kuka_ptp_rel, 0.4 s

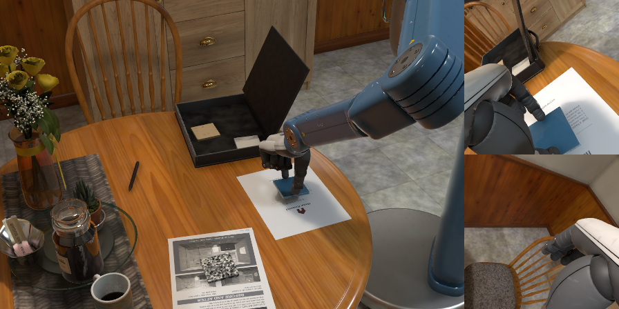R joints 84 17 -59 84 47 -98 52, 861 -9 500, 0 0 -100, 100 0 0, 136, tips 21 -15 175, 30 148 177, 6 149 178, -18 150 173, -40 147 146. L joints 66 100 -117 134 63 -15 -13, 336 392 58, 0 -2 -100, -64 76 -2, 30, tips 21 -32 176, 21 -103 178, 9 -64 89, -14 -60 80, -31 -59 72. Torso joints 438. Camera -16 1580 1022, 33 -75 -58, -92 -39 -2

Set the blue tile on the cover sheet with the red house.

L: PTP_REL {A1 0.31, A2 -0.23, A3 -0.29, A4 0.04, A5 -0.95, A6 -0.09, A7 1.04}
L: GRIP(15.0)
